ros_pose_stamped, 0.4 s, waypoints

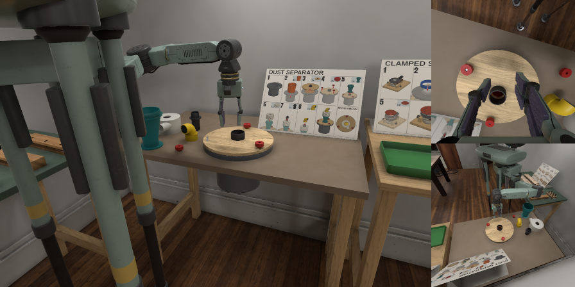R 368 -445 137, 0 0 -100, 29 96 0, 48. Base. Camera -527 -283 437, 91 -10 -40, -13 -99 -5
pose: {position: {x: 0.3681, y: -0.4450, z: 0.1373}, orientation: {x: 0.149, y: 0.989, z: 0.000, w: 0.002}}
gripper: {position: 0.0481}
base: {forward: 0.0000, left: 0.0000, turn_left: 0.000}

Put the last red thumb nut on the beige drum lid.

pose: {position: {x: 0.4018, y: -0.3521, z: 0.1159}, orientation: {x: -0.157, y: 0.988, z: -0.001, w: -0.001}}
base: {forward: 0.0001, left: 0.0000, turn_left: 0.000}
